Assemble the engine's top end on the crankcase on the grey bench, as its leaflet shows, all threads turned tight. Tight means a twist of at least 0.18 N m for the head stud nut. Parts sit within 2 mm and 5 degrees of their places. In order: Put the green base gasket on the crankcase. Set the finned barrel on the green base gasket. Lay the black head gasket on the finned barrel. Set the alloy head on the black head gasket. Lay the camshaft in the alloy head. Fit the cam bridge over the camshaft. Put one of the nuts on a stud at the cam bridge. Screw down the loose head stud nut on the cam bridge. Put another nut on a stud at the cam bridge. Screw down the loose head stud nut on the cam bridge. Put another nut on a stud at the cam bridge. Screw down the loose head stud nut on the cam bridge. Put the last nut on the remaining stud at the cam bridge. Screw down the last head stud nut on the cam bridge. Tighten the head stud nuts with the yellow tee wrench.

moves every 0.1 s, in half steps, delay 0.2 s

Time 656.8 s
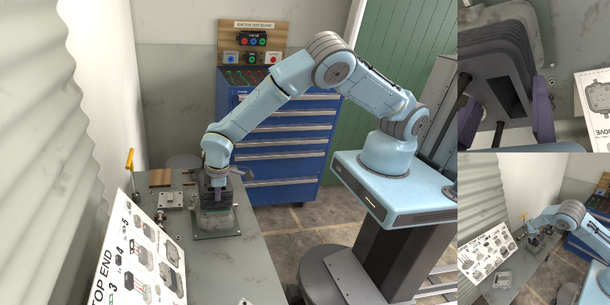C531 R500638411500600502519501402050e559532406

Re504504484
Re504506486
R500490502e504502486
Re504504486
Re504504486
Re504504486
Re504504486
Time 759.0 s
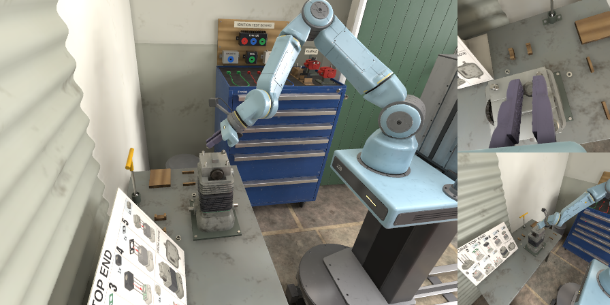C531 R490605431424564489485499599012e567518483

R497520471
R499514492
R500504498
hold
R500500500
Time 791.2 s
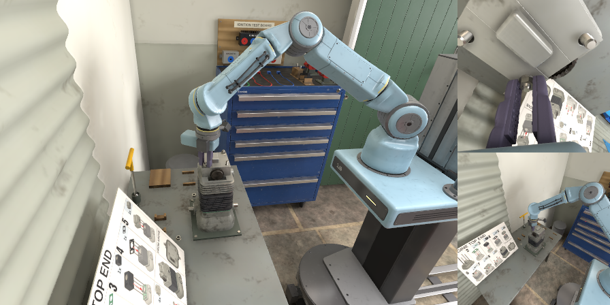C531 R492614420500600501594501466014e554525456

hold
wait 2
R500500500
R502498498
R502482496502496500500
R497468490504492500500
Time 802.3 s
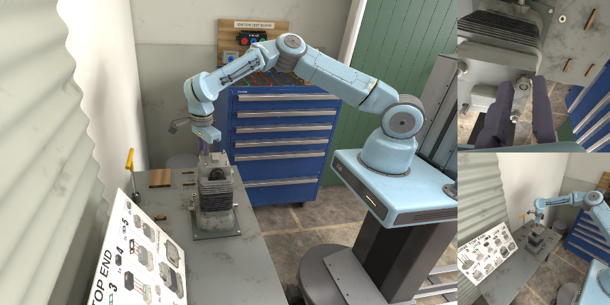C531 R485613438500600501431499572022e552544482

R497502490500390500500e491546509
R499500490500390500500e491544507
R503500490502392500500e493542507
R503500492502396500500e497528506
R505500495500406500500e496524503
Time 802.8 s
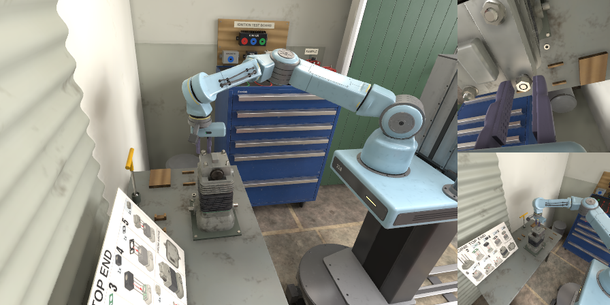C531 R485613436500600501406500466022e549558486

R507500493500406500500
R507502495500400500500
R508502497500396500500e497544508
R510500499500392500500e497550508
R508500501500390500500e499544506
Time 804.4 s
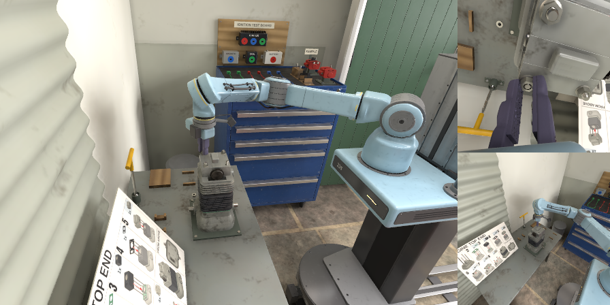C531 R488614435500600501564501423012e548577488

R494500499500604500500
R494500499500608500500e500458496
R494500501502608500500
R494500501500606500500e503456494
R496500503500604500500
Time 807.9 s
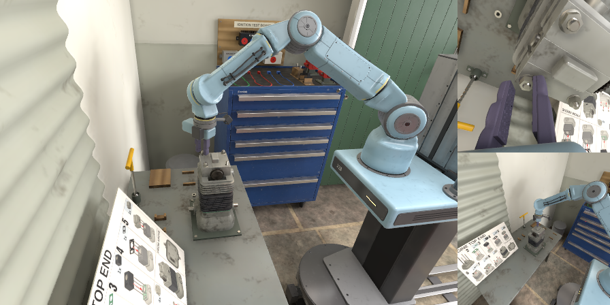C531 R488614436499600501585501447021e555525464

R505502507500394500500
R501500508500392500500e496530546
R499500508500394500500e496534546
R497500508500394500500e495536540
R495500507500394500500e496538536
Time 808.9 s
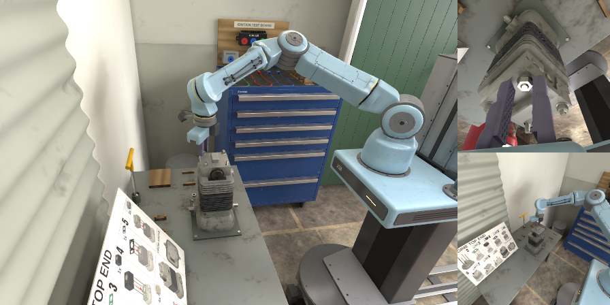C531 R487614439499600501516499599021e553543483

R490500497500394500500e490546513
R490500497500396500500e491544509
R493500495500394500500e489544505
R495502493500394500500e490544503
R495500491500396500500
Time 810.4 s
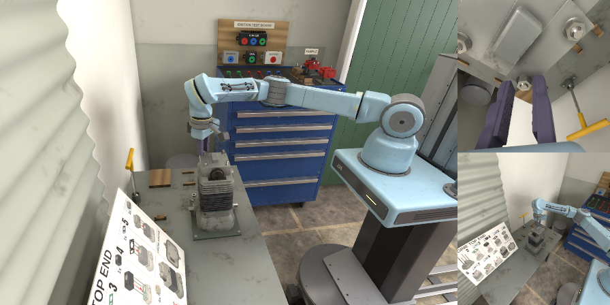C531 R486614434500600501463501407021e547576486

R502500502500490500500
hold
hold
hold
hold
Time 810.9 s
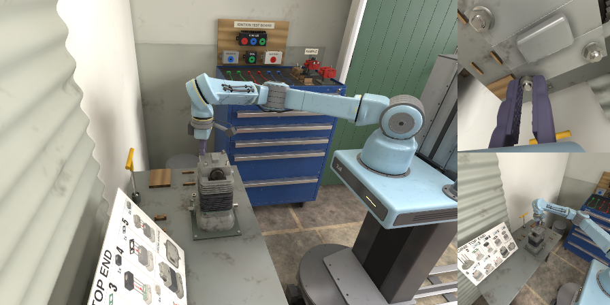C531 R487614435500600501491501400012e547581487

hold
R498500500500546500500
R498500502500590500500e503464506
R496500503500604500500
R498500504500606498500e505458505
R498500504500606498500
R498500504500608500500e504456500
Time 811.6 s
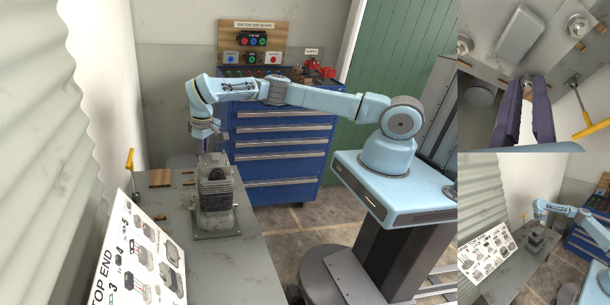C531 R486614435499600501434500425012e548572488

R500500504500604500500e504464500
R500500504500604500500
R502500504500606500500e504458497
R502500504500606500500
R502500502500604500500e509458495
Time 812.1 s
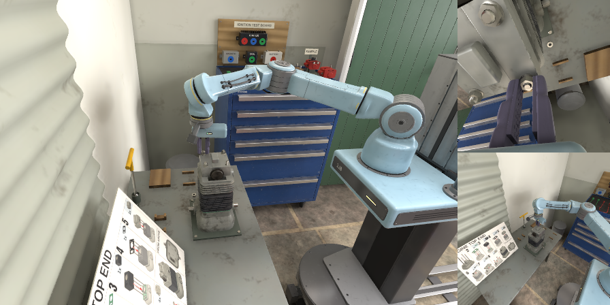C531 R486614437499600501401499517012e549560488

R504500502500606500500
R504500500500606500500e509458491
R504500500500606500500
R504500500500606500500
R504500498500606500500e508458483
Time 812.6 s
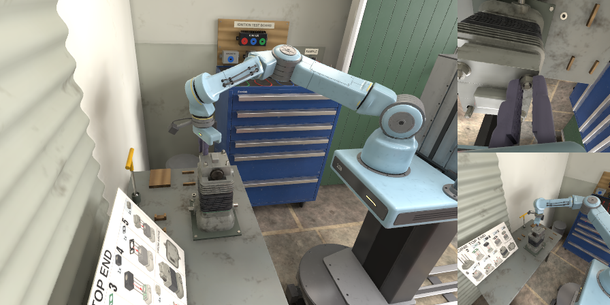C531 R487614438500600501461499592012e551548485

R504500499500606500500
R502500496500604500500e507462477
R502500496500604500500
R502500496500604500500
R500500496502604500500e506466468
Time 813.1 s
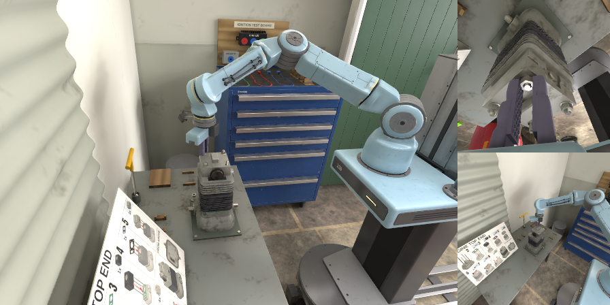C531 R488614438500600501557499582012e553537478

R500500496502606500500
R500500496502606500500
R499500496502606500500
R499500496502604500500e503480462
R499500496502598500510
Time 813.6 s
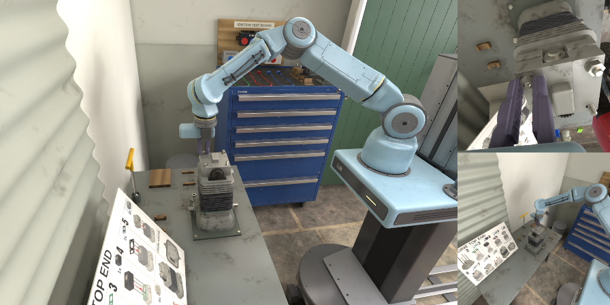C531 R488614437500600501600500495012e555528468

R498500498500560500509
R500500500500522500500
hold
R500500502502492500500
R504500502502454500500
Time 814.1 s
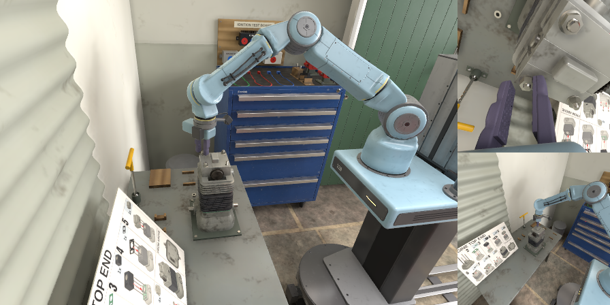C531 R488614436499600500581501442021e555525463

R508502503500414500500
R507502505500396500500
R503500508500394500500e496528548
R499498508500392500500e496534550
R497500510500396500500
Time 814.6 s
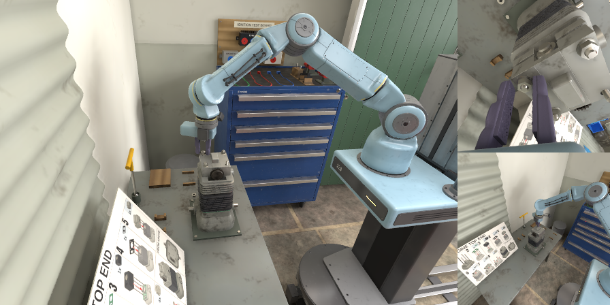C531 R489614437499600501600501501021e555529471

R495502507500394500500
R493500507500394500500e494540535
R493500505500394500500e492544533
R491500505500394500500
R492500503500396498500
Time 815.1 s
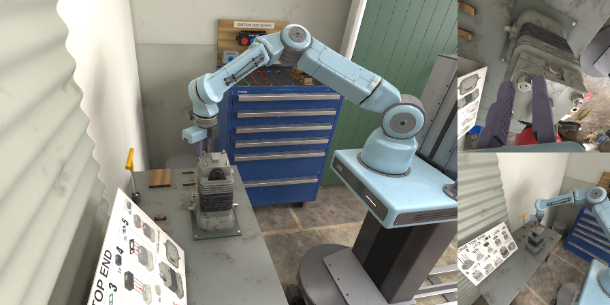C531 R488614439499600501551499586021e553540482

R492502501500394498500e490550519
R490502497500394500500e490552517
R490502497500396500500e492548513
R493500495500394500500e489546507
R493500493500394500500e491544505
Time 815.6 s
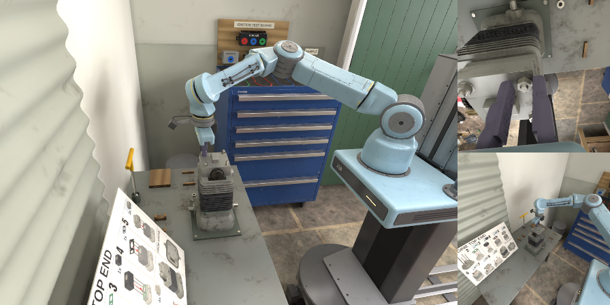C531 R486614439499600501456499590021e551552486

R495500493500396500500e490542501
R497502492500394500500
R499502490500394500500e492542499
R501500490502394500500e494544499
R501500490502394500500e494544497
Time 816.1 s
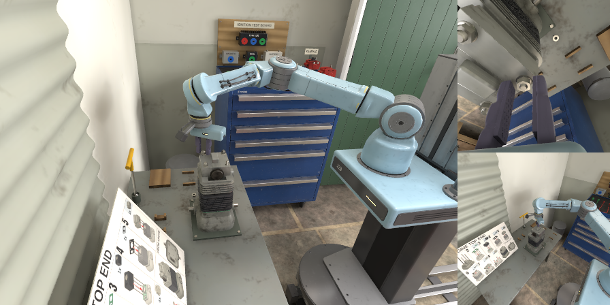C531 R485614437499600501401499511021e549564487

R503500490500396500500e493542495
R505500493500394500500e496540498
R507502495500396500500
R508502499500394500500e496540500
R508498503502402500479e498540498
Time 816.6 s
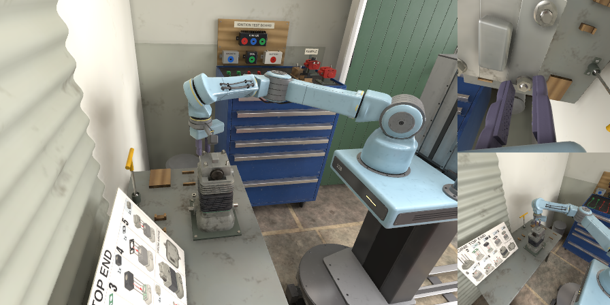C531 R485614434499600501430500428021e547573487

R505502505502440500500
hold
R500500502500498500500
hold
hold
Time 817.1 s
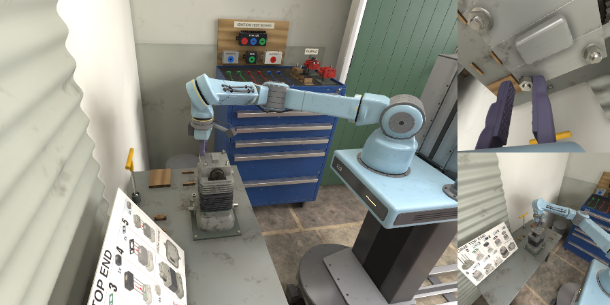C531 R487614434499600501491501400021e547581486

hold
hold
hold
hold
R498500500500544500500
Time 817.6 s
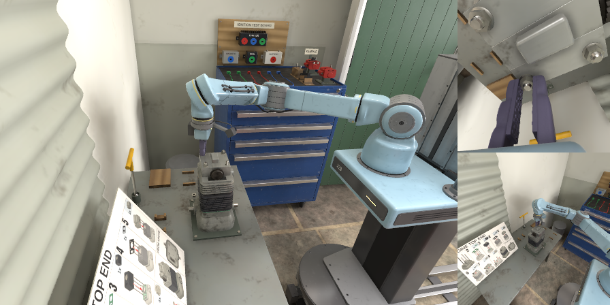C531 R487614435500600501491501400012e547581486

R496500501500590500500e501462504
R496500503500608500500
R498500504500606500500e503460504
R498500504500604500500
R498500504500606500500e504460500
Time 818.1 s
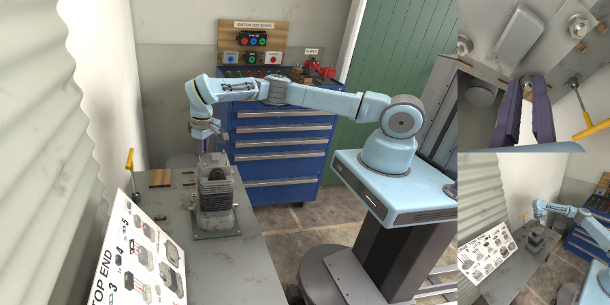C531 R486614435499600501441501419012e548574487

R500500504500604500500
R500500504500604500500e506458499
R502500504498604500500
R502500504498606500500e506458497
R502500502500608500500
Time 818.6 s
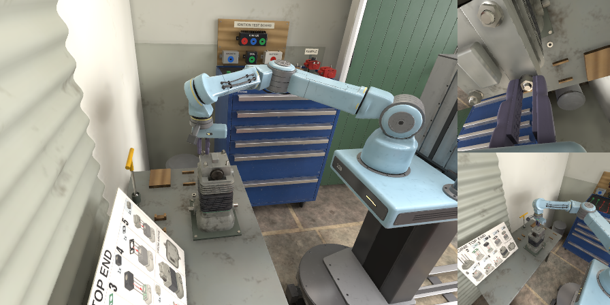C531 R486614437499600501400499506012e549563488

R504500502500606500500e507458493
R504500500500606500500
R504500500500604500500e506460487
R504500500500604500500
R504500498500606500500e506458481
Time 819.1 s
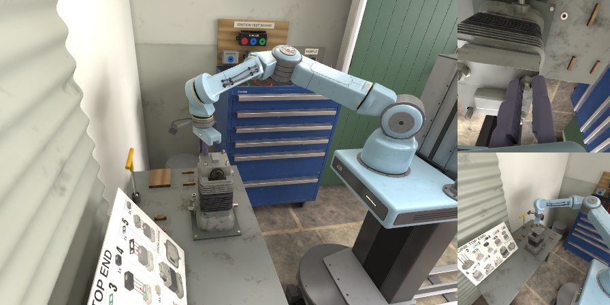C531 R487614438500600501452499588012e551550486

R504500499500604500500
R502500496500604500500e507462477
R502500496500604500500
R502500496502604500500
R500500496502604500500e504466466
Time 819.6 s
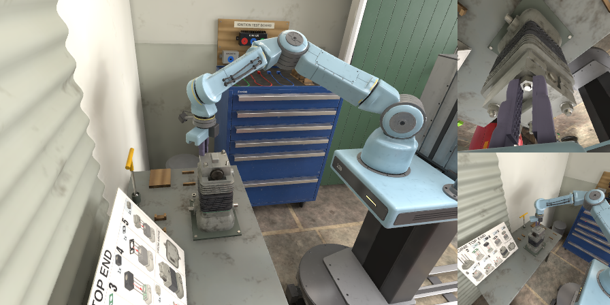C531 R488614438500600501549499587012e553539480

R500500496502606500500
R500500496500606500500
R499500496500608500500
R499500496502606500500e503478460
R499500496502598500510
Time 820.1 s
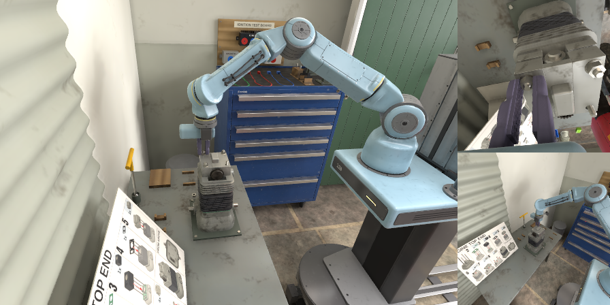C531 R488614437500600500600500506012e554530471

R498500498502560500509
hold
R498500500500502500500
R500500502500492500500
R504500502500454500500
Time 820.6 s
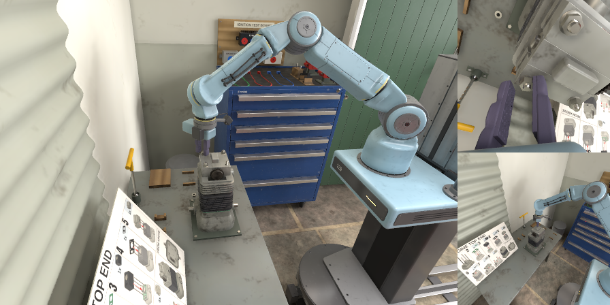C531 R488614436499600501581501442021e555525463

R508500503500414500500
R507500505500398500500e497522544
R503500508500394500500e496528546
R499502510500392500500e495532544
R497502508500392500500e495534540
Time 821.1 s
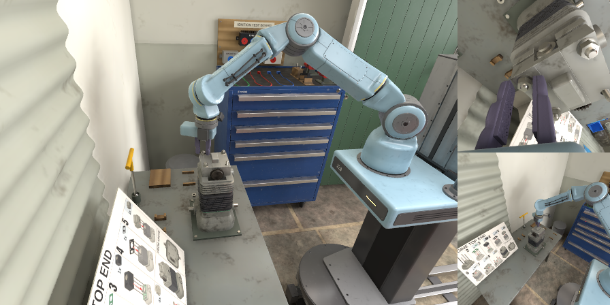C531 R489614436500600501600501491021e555528469

R495500507500396500500e495536538
R493500507500394500500e494542535
R493500505500396500500e492542529
R492500503500396500500
R492500503500394500500
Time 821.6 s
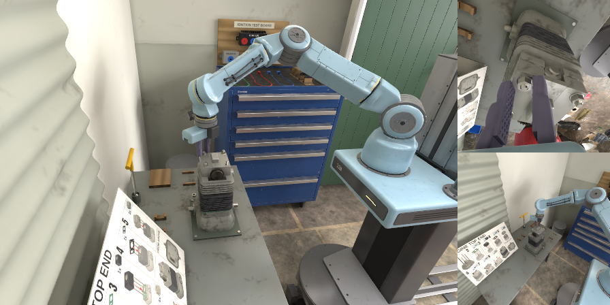C531 R488614439500600501560499580021e553538480

R492500501500394500500e490546519
R490502499500394500500e490550517
R490502497500396500500e490550513
R493500495500396500500e489546507
R495500493500396500500e490542503
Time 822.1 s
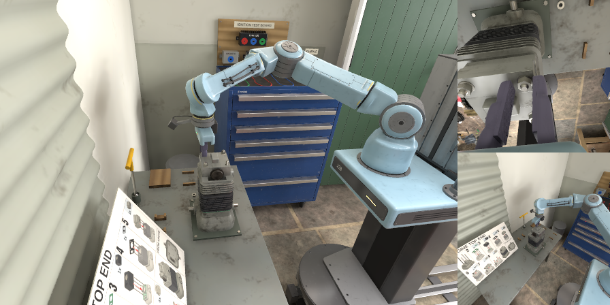C531 R486614439499600501464499593021e551550486

R495502491500394500500
R495502491500394500500e490544499
R499500492502394500500e490546499
R501500490502396500500e492542497
R503500490500394500500e491542495
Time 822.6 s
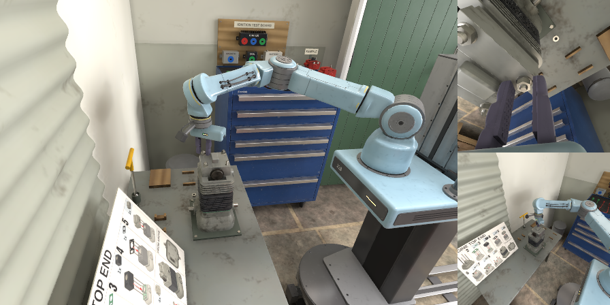C531 R484614437499600500401499510021e549564487

R503500492500396500500e493538495
R505500493500396500500e495538495
R507502493500394500500e495544495
R508502499500394500500e496540498
R507502505502402500479
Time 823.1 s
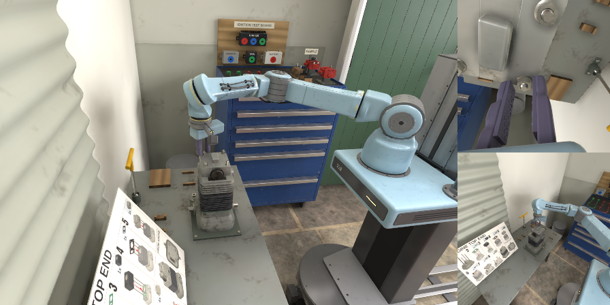C531 R485614434500600501430500428021e547573487

R506502503502438500500e498526502
R502498502
hold
hold
hold
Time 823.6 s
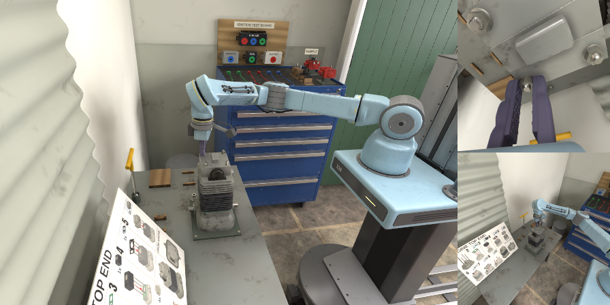C531 R487615435500600501491501400013e547581486

hold
hold
R498498500500544500500
R496498501500588500500e501464504
R496498503500606500500
R496498503500608500500e502458502
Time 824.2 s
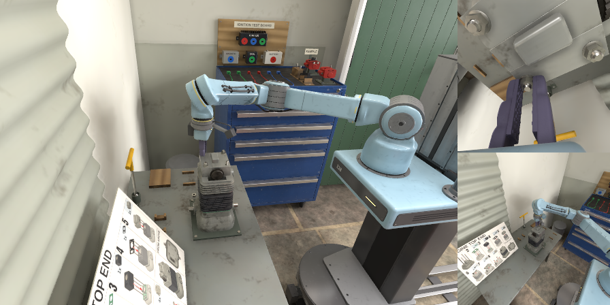C531 R486615435500600501469501405012e547577487

R498498504500604500500
R498498504500606500500e504456500
R500498504500606500500
R500500504500606500500e506458499
R502500504500606500500
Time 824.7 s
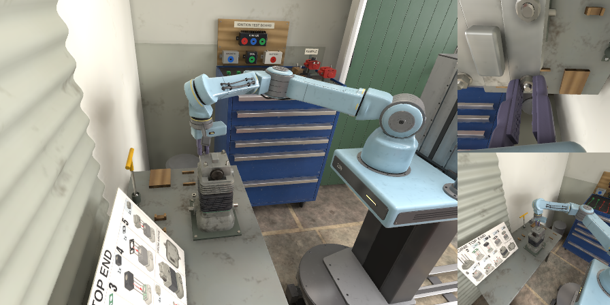C531 R486615436500600501403500476012e549565488

R502500504500606500500e506460497
R503500504500604500500
R504500502500604500500e507454491
R504500502500606500500e507458491
R504500500500606500500
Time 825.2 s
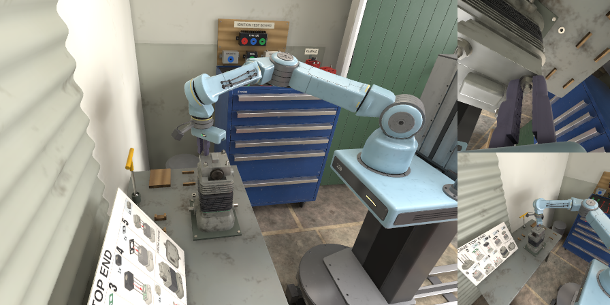C531 R486615438500600501427499569012e550553486

R504500500500606500500e508456485
R504500498500606500500
R504500499500608500500e509458479
R504500497500608500500
R502500496500604500500e507462473
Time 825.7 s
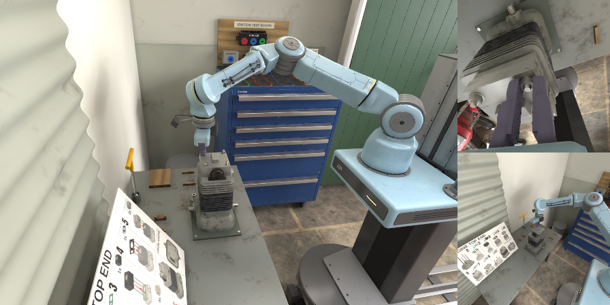C531 R487615438500600501521499598012e552541482

R502500496502604500500
R502500496502604500500e504466466
R501500494502604500500
R501500494500606500500
R499500494500604500500e503474462
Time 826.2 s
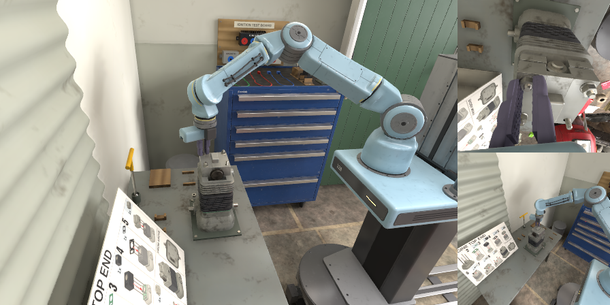C531 R488615437500600501594500535012e554531473

R499500496502604500500
R499500496502598500510
R498500498500560500509
R498498500500522500500
hold
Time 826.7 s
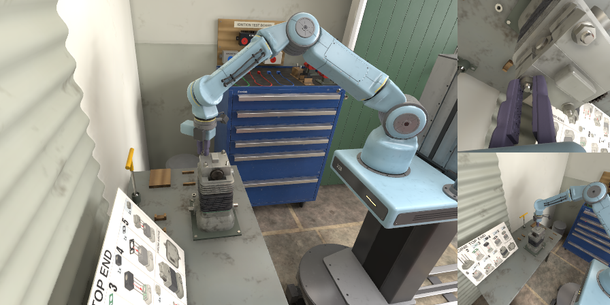C531 R488615436499600501584501445017e555525463

R500498502502492500500
R504500502502452500500
R507500505500410500500e499516542
R507500507500392500500e498526552
R503500508500390500500
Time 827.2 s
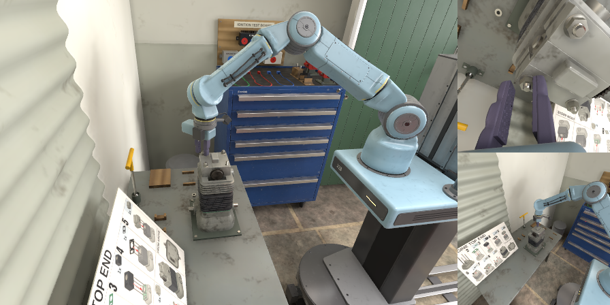C531 R488614436499600501589501455021e555526464

R499502508500392500500
R497500510500390500500
R495500509500390500500e493542541
R493500505500388500500e491548539
R491502505500392500500
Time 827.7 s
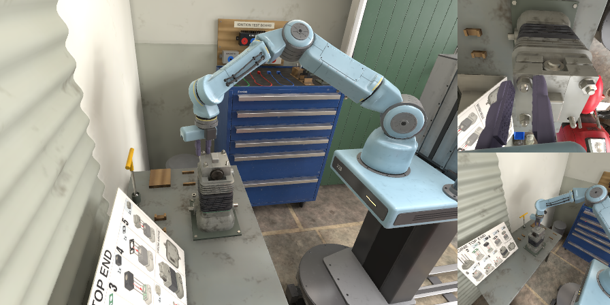C531 R489615438499600501585500553021e554533476

R492500503500392500500
R492500501500390498500e491550523
R490502501500390498500e490554519
R490502499500392500500e490546513
R493500495500390500500e491544509
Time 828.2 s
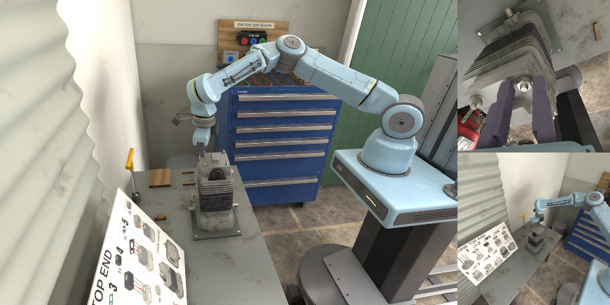C531 R487615439500600501485499599021e551549485

R493500493500390500500e491546507
R493502493500390500500e490546503
R495500491500392500500e490548501
R499500490500388500500e490546499
R503502490500390500500e494542501
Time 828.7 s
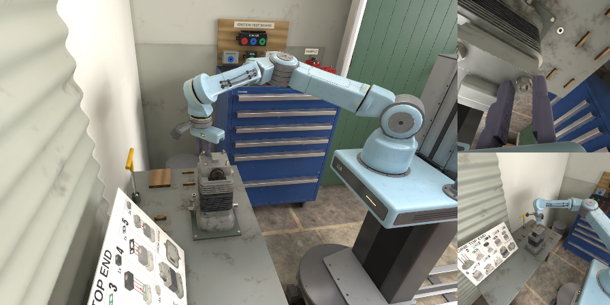C531 R485615438499600501412499547021e550558487

R507500493502400500479e496538501
R506500497502436500500
R502500500500478500500
hold
R500500500
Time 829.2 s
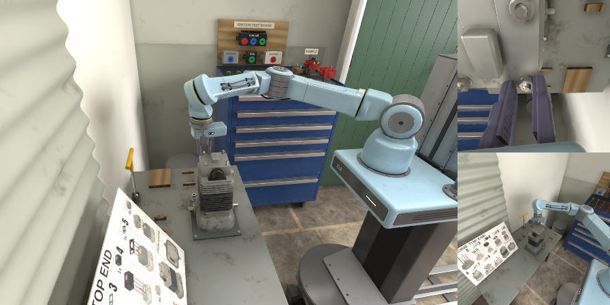C531 R485615436499600501409500459015e548569488

hold
hold
hold
R500500502500544500500
R500500504500586500500e502464498
R500500504500600500500
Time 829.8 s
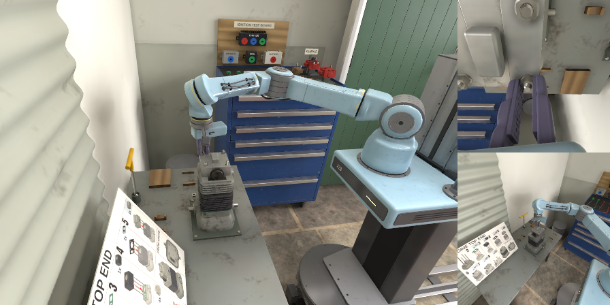C531 R486615436499600501408500462012e549567488

R502500504500600500500e504460497
R502500504500598500500
R503500504500598500500e506464497
R504500502500600500500
R504500502500600500500
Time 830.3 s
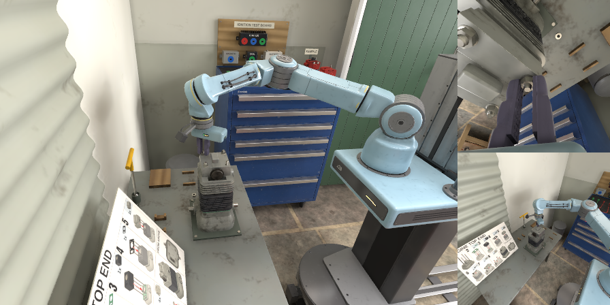C531 R486615437499600501415499553012e550556487

R504500500500598500500e507460489
R504500500500600500500
R504500500500600500500
R504500498500600500500e506464483
R504500499500600500500
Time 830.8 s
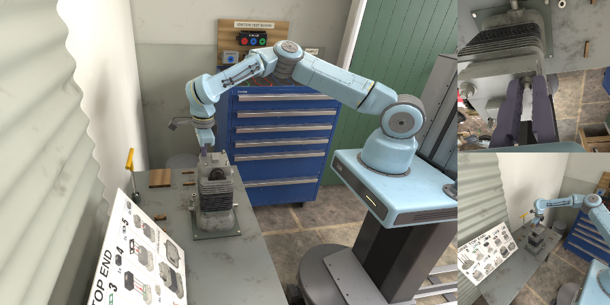C531 R487615438500600501494499600012e552544483

R504500497500602500500
R502500496500600500500e505464472
R502500496500600500500
R503500494502600500500
R501500494502592500500e504472468
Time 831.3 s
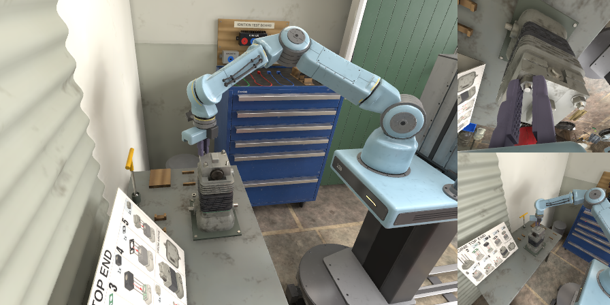C531 R488615438500600500578500562012e554534476

R500500496500560500500
R498500500
R498500500500504500500
hold
R498500500500502500510
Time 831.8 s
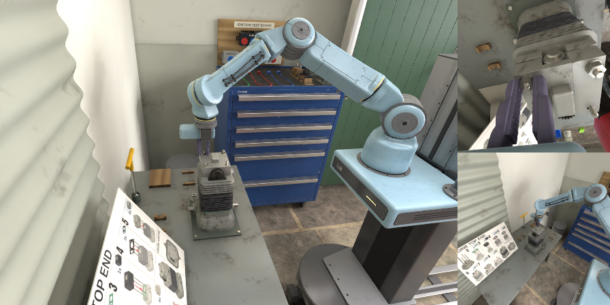C531 R489615437500600501599500514013e554531472

hold
hold
hold
hold
R502500500
